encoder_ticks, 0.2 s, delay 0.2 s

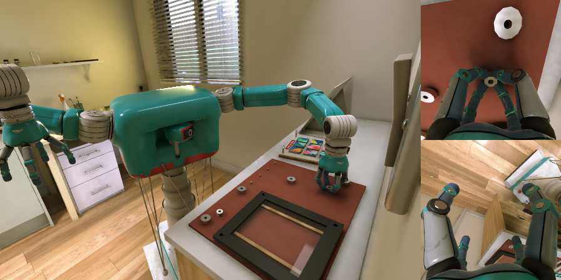R joints 85 119 -49 129 126 -101 -51, 272 -410 233, 0 0 -100, 0 100 0, 120, tips 0 -67 123, 66 0 123, 0 66 123, -66 0 123. L joints 86 65 -82 80 -83 80 88, 557 356 23, 0 0 -100, 56 83 0, 15, tips 0 13 123, 14 0 122, 0 -15 122, -14 0 123. Torso joints 285. Base. Camera 899 -249 472, -82 42 -38, 49 87 -8
3021,3398,1487,3518,3487,896,1464,120,0,-67,123,66,0,123,0,66,123,-66,0,123,3027,2789,1118,2959,1108,2960,3050,15,0,13,123,14,0,122,0,-15,122,-14,0,123,285,0,0,2048

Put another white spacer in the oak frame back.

3021,3398,1488,3518,3487,896,1465,120,0,-67,123,66,0,124,0,66,124,-66,0,124,3060,2832,1136,3005,1129,3005,3051,0,0,6,119,4,0,117,0,-4,117,-4,0,118,285,0,0,2048
